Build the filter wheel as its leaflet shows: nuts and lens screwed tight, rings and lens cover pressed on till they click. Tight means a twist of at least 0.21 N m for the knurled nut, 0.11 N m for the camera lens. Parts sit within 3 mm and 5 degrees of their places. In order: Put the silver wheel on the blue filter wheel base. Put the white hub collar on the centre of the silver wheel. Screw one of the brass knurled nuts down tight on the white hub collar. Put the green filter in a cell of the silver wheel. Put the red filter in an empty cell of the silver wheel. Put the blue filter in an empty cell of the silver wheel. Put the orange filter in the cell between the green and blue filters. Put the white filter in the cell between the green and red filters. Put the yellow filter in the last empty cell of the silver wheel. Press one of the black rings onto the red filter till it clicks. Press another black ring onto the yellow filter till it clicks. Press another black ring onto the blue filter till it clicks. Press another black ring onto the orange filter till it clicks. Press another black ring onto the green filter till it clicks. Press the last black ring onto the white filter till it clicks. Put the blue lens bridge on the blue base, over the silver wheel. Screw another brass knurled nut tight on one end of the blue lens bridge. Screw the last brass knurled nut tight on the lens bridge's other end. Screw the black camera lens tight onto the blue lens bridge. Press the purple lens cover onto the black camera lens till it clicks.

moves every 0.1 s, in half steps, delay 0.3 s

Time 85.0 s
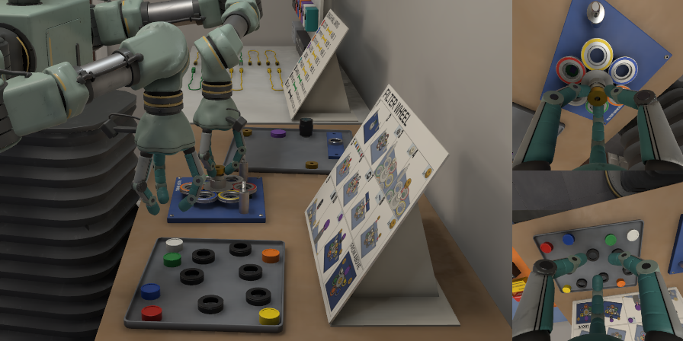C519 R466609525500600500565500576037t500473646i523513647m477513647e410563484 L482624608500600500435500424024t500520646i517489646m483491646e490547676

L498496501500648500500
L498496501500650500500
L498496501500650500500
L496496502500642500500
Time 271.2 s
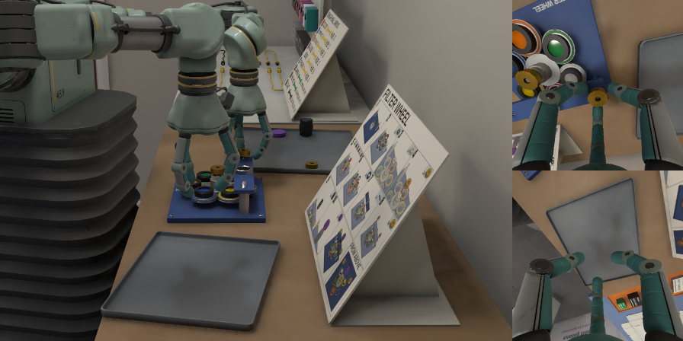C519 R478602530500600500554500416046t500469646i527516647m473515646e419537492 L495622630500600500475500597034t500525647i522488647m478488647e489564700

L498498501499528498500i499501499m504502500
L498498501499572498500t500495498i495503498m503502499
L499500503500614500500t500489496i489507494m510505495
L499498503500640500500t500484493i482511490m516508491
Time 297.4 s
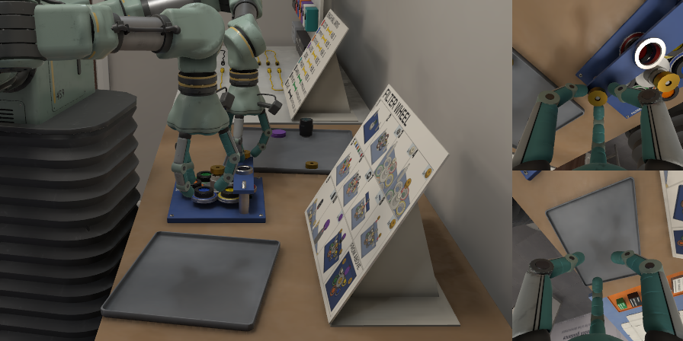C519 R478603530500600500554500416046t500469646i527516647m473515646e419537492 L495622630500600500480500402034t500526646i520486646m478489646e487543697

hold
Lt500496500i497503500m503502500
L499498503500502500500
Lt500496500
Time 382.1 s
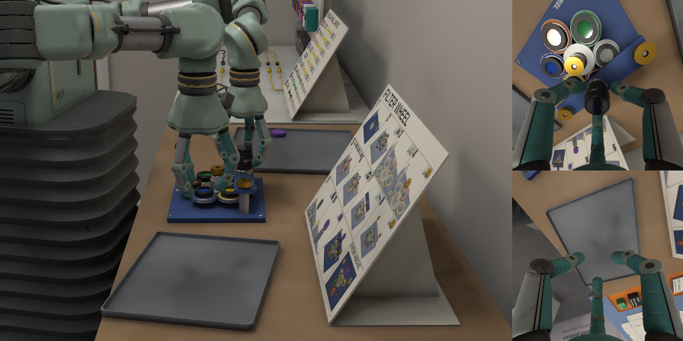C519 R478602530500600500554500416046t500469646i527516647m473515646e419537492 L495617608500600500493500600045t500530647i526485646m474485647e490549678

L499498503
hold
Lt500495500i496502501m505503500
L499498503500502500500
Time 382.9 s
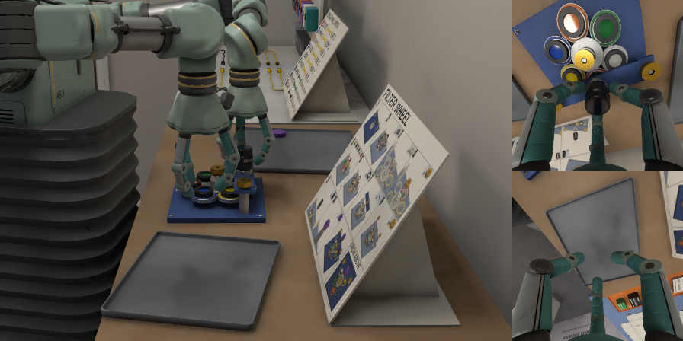C519 R478602530500600500554500416046t500469646i527516647m473515646e419537492 L495617608500600501485499599036t500526647i523487647m478487647e491549678

L498498501500610500500t500492496i489506494m511506494
L498498501500636500500t500486493i483510490m518510490
L498498501500646500500t500484493i481512490m520511489
L498496501500650500500m520510490
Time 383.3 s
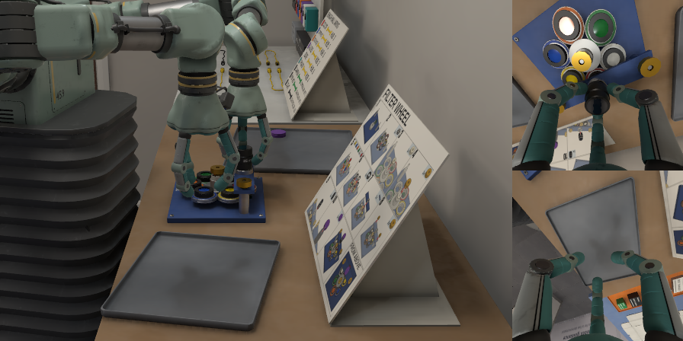C519 R478602530500600500554500416046t500469646i527516647m473515646e419537492 L495617608500600501507499600033t500524647i521487647m478488647e490548677

L499496503500650500500t500485494
L497496504500650500500i482511491
L497496504500648500500
L497496504500650500500
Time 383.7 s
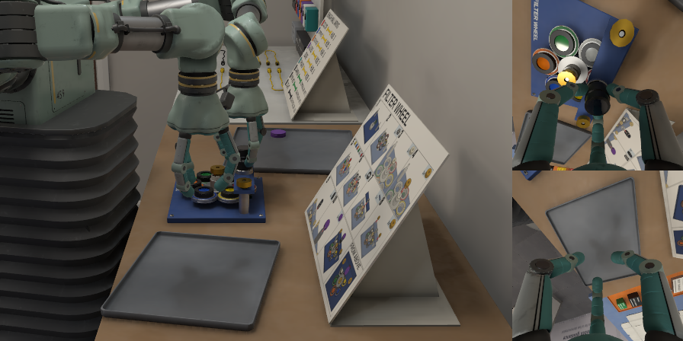C519 R478602530500600500554500416046t500469646i527516647m473515646e419537492 L495617608500600500578499563031t500523646i520488646m479489646e490545677

L497496504500650500500
L497496504500650500500
L497496504500650500500
L497496504500650500500
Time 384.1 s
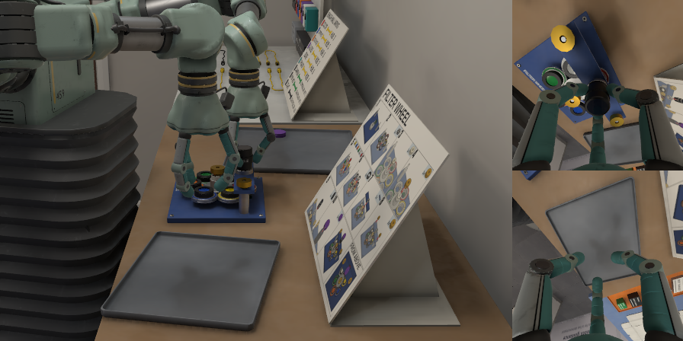C519 R478603530500600500554501416046t500469646i527516647m473515646e419537492 L495618608500600500599500483031t500523646i520488646m480489646e489542676

L499496503500650500500
L499496503500650500500i483512491m520509491
L499496503500650500500
L499496503500650500500
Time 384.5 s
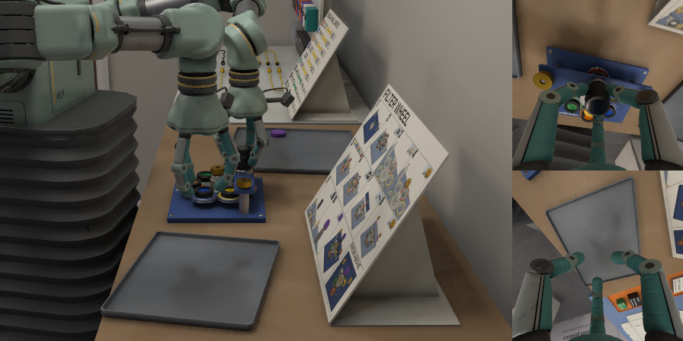C519 R478603530500600500554500416046t500469646i527516647m473515646e419537492 L495618608500600500552500414031t500523646i520488646m479489646e488539676

L499496503500648500500
L499496503500648500500
L499496503499650498500
L499498503499650498500
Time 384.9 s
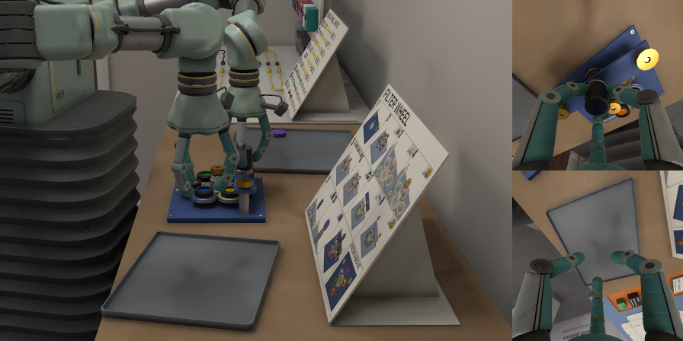C519 R478602530500600500554500416046t500469646i527516647m473515646e419537492 L495618608500600500469500405031t500523646i521488646m480489646e488537675

L499498503500650500500
L499498503500650500500
L498496501500650500500
L498498501500650500500
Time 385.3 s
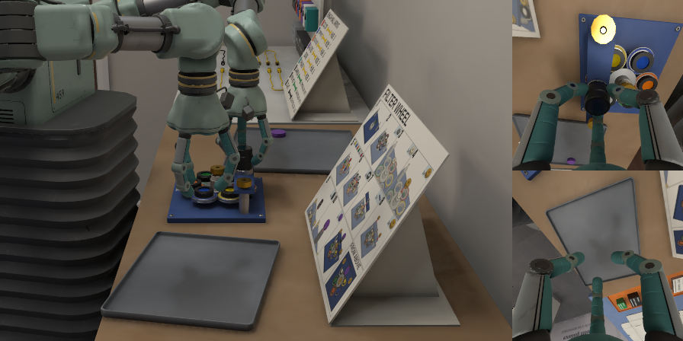C519 R478602530500600500554500416046t500469646i527516647m473515646e419537492 L495618608500600500404500470031t500523646i521488646m480489646e487536675

L498498501500624500500
L498496501500580500500
hold
hold
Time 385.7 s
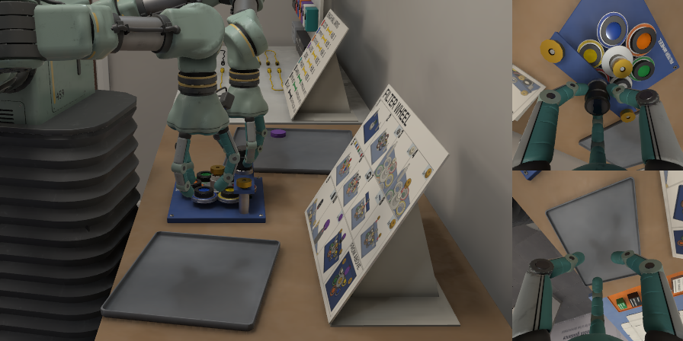C519 R478602530500600500554500416046t500469646i527516647m473515646e419537492 L495618608500600500414500551031t500523646i521488646m480489646e487535674

hold
hold
Lt500489495i487509493m515506493
L498498501499490498500t500496498i495503498m505502498
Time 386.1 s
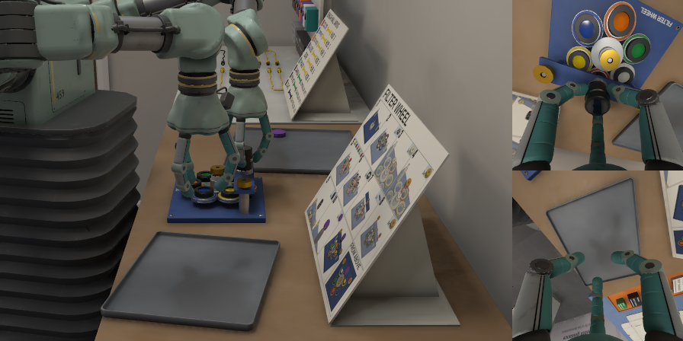C519 R478602530500600500554500416046t500469646i527516647m473515646e419537492 L495618608500600500423500564031t500523646i521488646m480489646e487535674

L498498501499452498500t500501500i501500500m499500500
L498498501500406500500t500502500i502499500m498499500
L497498504498372501500t500503500i503498500m497498500
L497498504498356501500t500504500i503497500m497498500
L497498504500352500500t500504500i503497500m496498500
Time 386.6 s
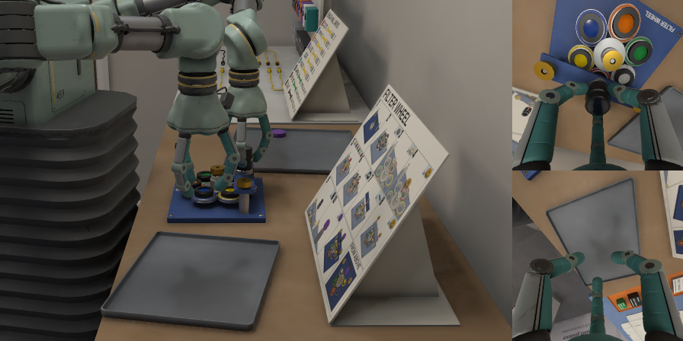C519 R478602530500600500554500416046t500469646i527516647m473515646e419537492 L495618608501600500411500546035t500526647i522488646m478488647e487535674

L497498504500350500500
L499498503500350500500e503508496
L499498503500350500500
L499498503500350500500
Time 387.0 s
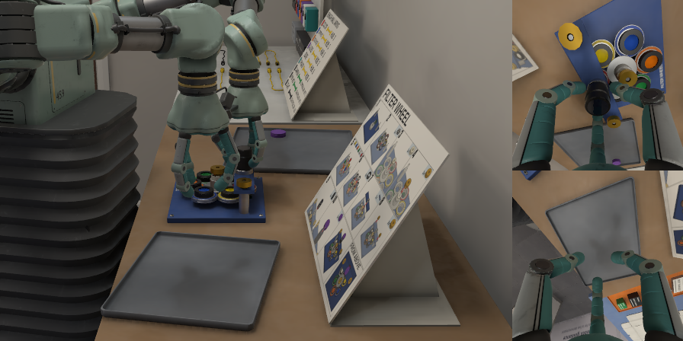C519 R478602530500600500554500416046t500469646i527516647m473515646e419537492 L495618608500600500410500455044t500530647i526485646m474485647e487536674

L497498504500350500500
L497498504499350498500
L497496504499350498500
L496496502500350500500
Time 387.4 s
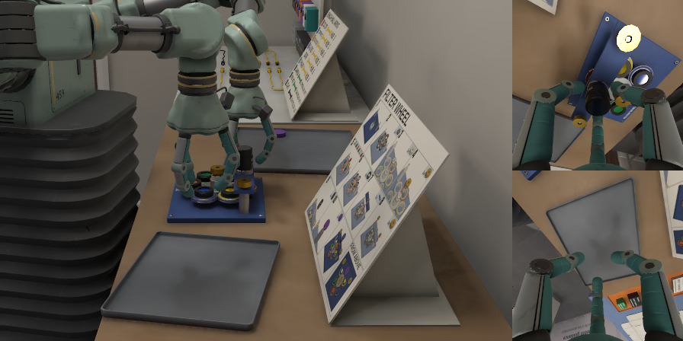C519 R478602530500600500554500416046t500469646i527516647m473515646e419537492 L495618608500600500475500403045t500530647i526485646m473485647e488537675

L498498501500350500500
L498498501500352500500
L499498503500352500500
L499496503500350500500
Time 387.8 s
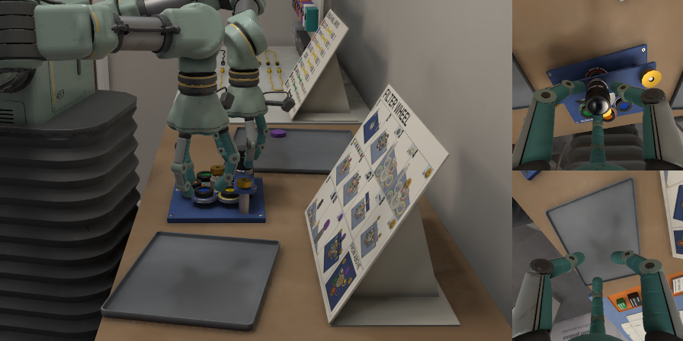C519 R478602530500600500554500416046t500469646i527516647m473515646e419537492 L495617608500600500548500412045t500530647i526485646m473485647e488539676

L497498504500350500500
L496498502500350500500
L496498502500350500500
L499498503500350500500
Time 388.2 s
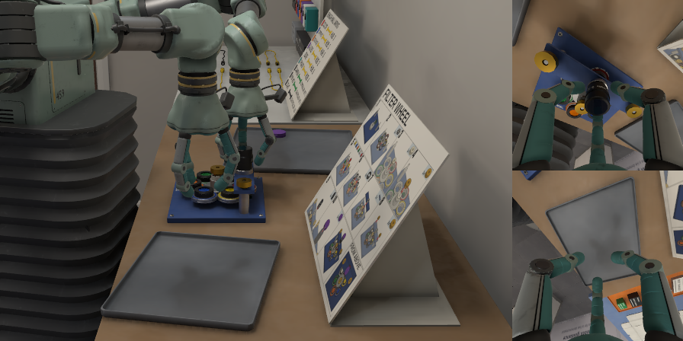C519 R478602530500600500554500416046t500469646i527516647m473515646e419537492 L495617608500600500599500489045t500530647i526485646m473485647e489542676

L499498503500350500500
L499498503500350500500
L497498504500350500500e504518503
L497498504500350500500
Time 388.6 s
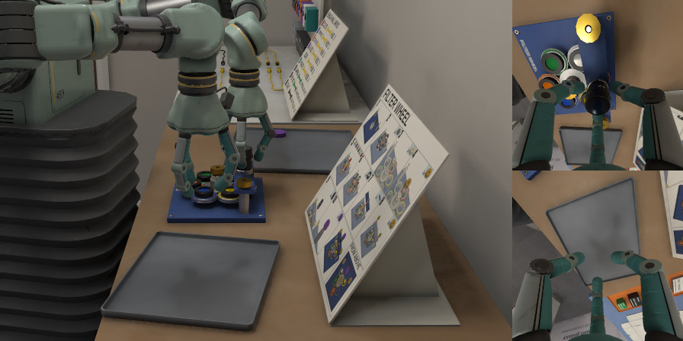C519 R478602530500600500554500416046t500469646i527516647m473515646e419537492 L495618608500600500581500559045t500530647i526485646m473485647e490545677

L497498504500358500500
L498498501499398498500
hold
hold
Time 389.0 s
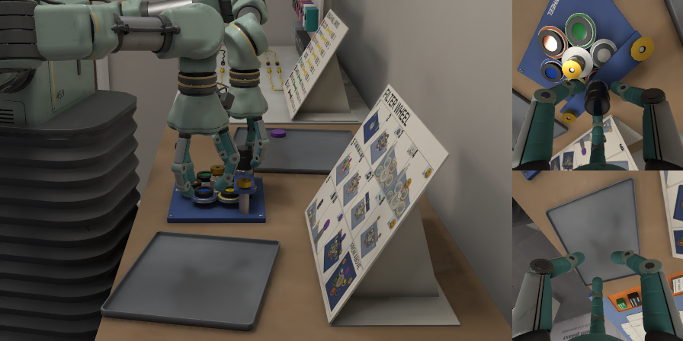C519 R478602530500600500554500416046t500469646i527516647m473515646e419537492 L495617608500600500509500600045t500530647i526485646m473485647e490548678

L498496501500496500500
hold
hold
L497498504t500495500i496502500m505503500
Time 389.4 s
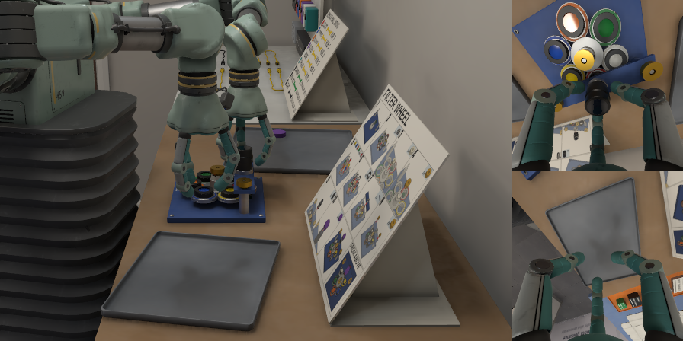C519 R478602530500600500554500416046t500469646i527516647m473515646e419537492 L495618608500600500484500599045t500530647i526485646m473485647e490549678

L497498504500502500500
L497498504500504500500t500495500i496502500
L499498503500512500500t500495500i496503500m505503500
L499498503500548500500t500495500i496503500m505503500
L499498503500590500500t500499500i499501500m502501500
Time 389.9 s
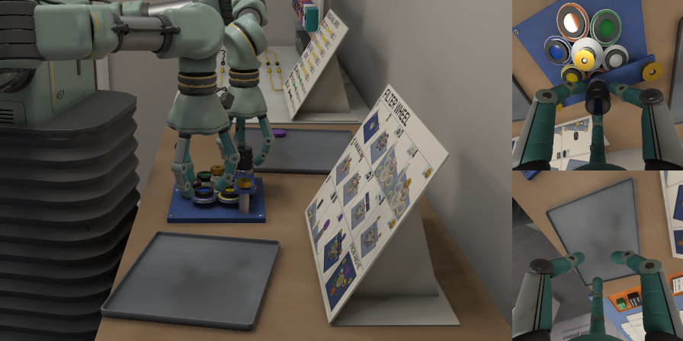C519 R478602530500600500554500416046t500469646i527516647m473515646e419537492 L495618608500600500485500599036t500526647i523487646m477487647e490549678

L498498501500626500500t500494497i493505497m509504496
L498498501500642500500t500488494i485509492m516508491
L498498501500648500500t500484493i481512490m520511489
L497498504500648500500i481511490
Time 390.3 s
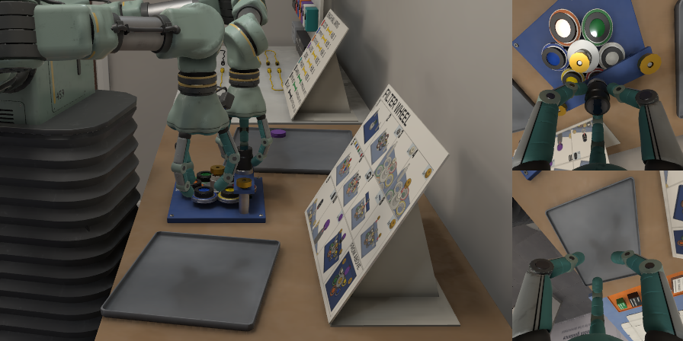C519 R478602530500600500554500416046t500469646i527516647m473515646e419537492 L495617608500600500516500599034t500525647i522487647m478488648e490547677

L497496504500650500500
L497496504500650500500
L497496504500650500500
L497496504500650500500
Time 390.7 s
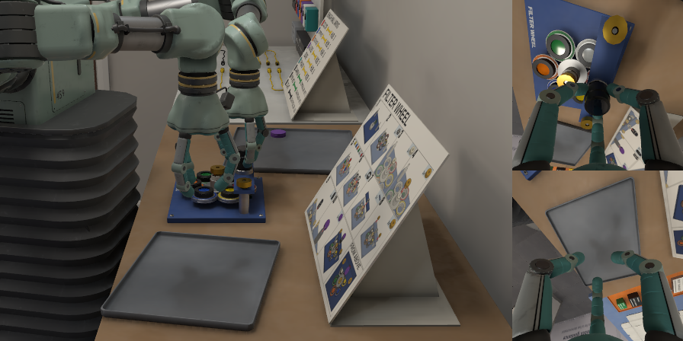C519 R478603530500600500554500416046t500469646i527516647m473515646e419537492 L495618608500600500584500555031t500523646i521488646m480489646e489544677

L499496503500650500500
L499496503500650500500
L499496503500650500500
L499496503500650500500
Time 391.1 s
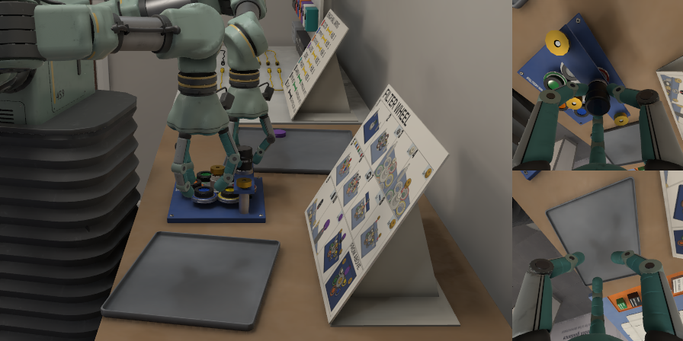C519 R478603530500600500554500416046t500469646i527516647m473515646e419537492 L495618608500600500593500462031t500524646i520488646m480489646e489541676

L499496503500650500500
L499498503500650500500
L499498503500650500500
L499496503500650500500
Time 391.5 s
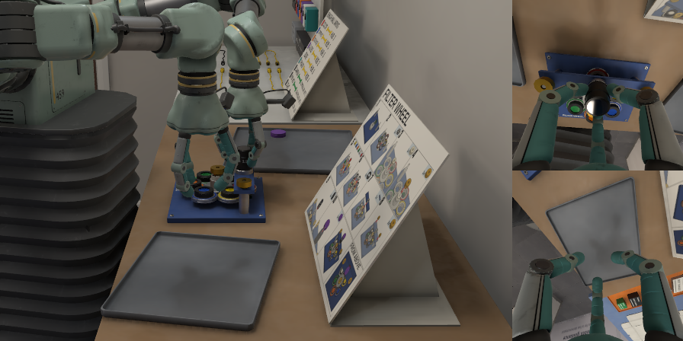C519 R478602530500600500554500416046t500469646i527516647m473515646e419537492 L495618608500600500542500409031t500523646i520488646m480489646e488539675

L499496503500648500500
L499498503500648500500
L499498503500650500500
L499498503500650500500
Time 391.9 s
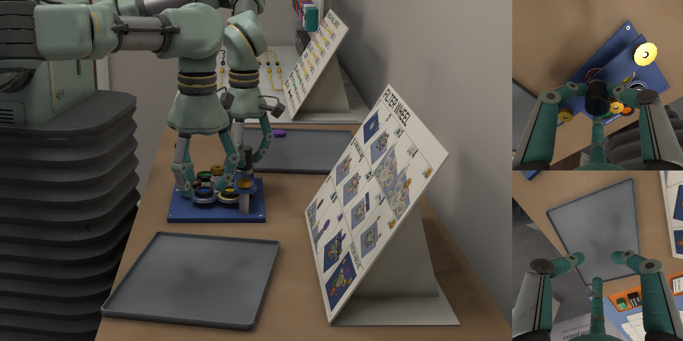C519 R478602530500600500554500416046t500469646i527516647m473515646e419537492 L495618608500600500450500413031t500524646i520488646m480489646e488537675

L499498503500650500500
L498498501500650500500
L498498501500650500500
L498498501500642500500
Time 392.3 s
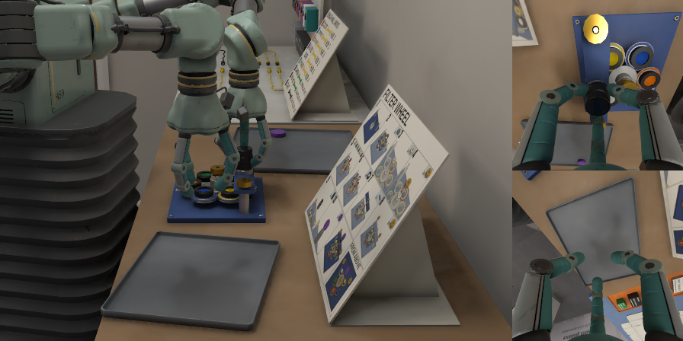C519 R478602530500600500554500416046t500469646i527516647m473515646e419537492 L495618608500600500404500470031t500524646i520488646m480489646e487536674

L499496503500602500500
L498496501500556500500
hold
hold
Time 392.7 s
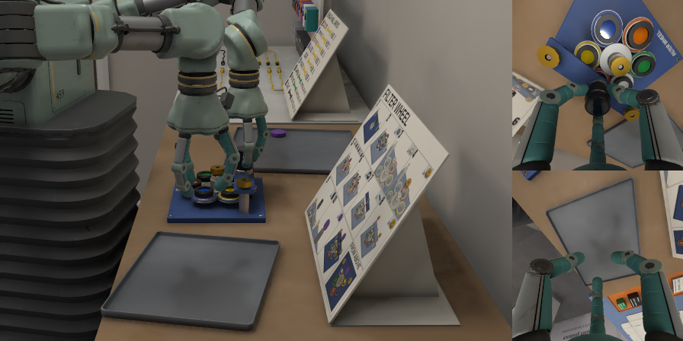C519 R478602530500600500554500416046t500469646i527516647m473515646e419537492 L495618608500600500414500551031t500524646i520488646m480489646e487535674

hold
hold
Lt500492497i491506496m510505496
L499498503500492500500t500499500i499500500m501500500
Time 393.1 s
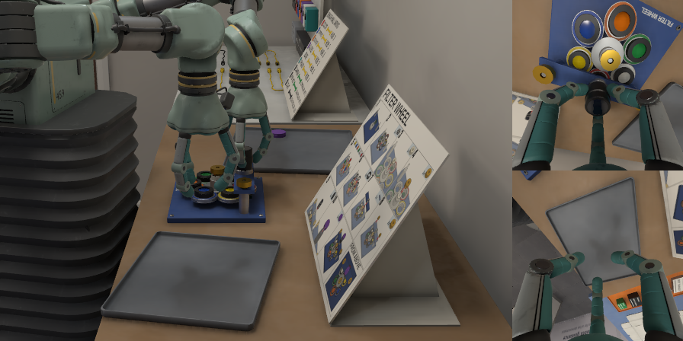C519 R478602530500600500554500416046t500469646i527516647m473515646e419537492 L495618608500600500423500563031t500524646i520488646m480489646e487535674

L499498503500452500500t500502500i501499500m499499500
L497498504500406500500t500503500i502498500m498499500
L497498504500370500500t500503500i503498500m497498500
L497498504500354500500t500504500i504498500m495498500
L497498504499350498500m496498500
L499498503499348498500
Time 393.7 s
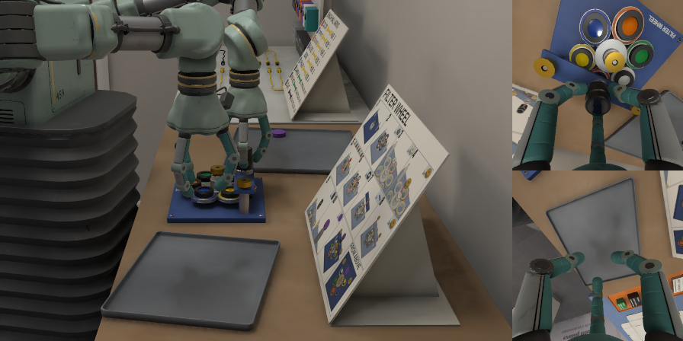C519 R478602530500600500554500416046t500469646i527516647m473515646e419537492 L495618608500600500407500537036t500527647i522487646m478487647e487535674

L496498502499348498500m499499500
L496498502498348501500
L496498502498348501500e503508501
L499498503500348500500
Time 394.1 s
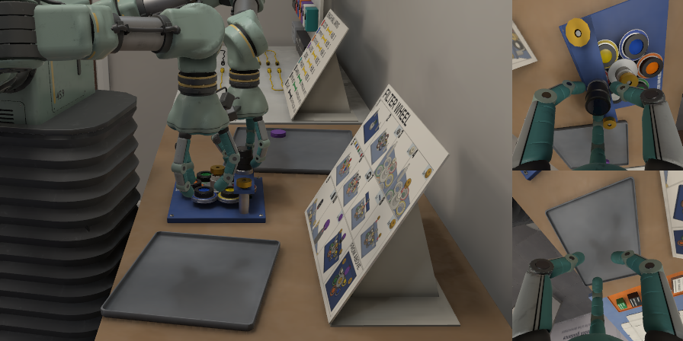C519 R478602530500600500554500416046t500469646i527516647m473515646e419537492 L495618608500600500417501445044t500530647i526485646m473485647e487537674

L499498503500348500500
L499498503500348500500
L499498503500348500500
L497498504500350500500
